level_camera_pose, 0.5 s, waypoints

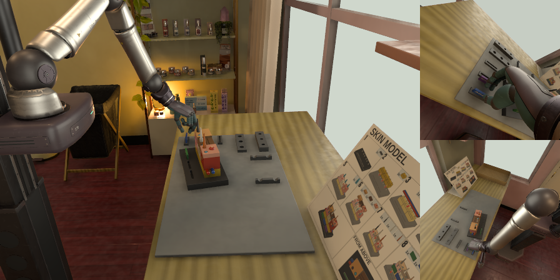R -120 546 1244, 0 100 0, 100 0 0, 16, tips 15 32 124, 24 62 125, 7 62 125, -10 40 66, -21 39 60. Base. Camera 615, -2 43 90, 100 4 0
R470637561500600500600500500016t500500500i500500500m500500500r500500500l500500500 B500500500

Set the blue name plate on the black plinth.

R470640561499600500600501500016m500500499
